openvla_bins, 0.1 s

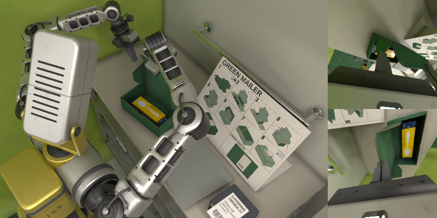R 4 -143 1121, 13 28 95, -65 75 -13, 2. L -122 -205 1216, 31 72 62, 78 18 -60, 0. Base. Camera 1036, 0 -63 -78

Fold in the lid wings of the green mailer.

125 133 128 147 143 116 0 134 122 133 125 128 142 0 128 128 128
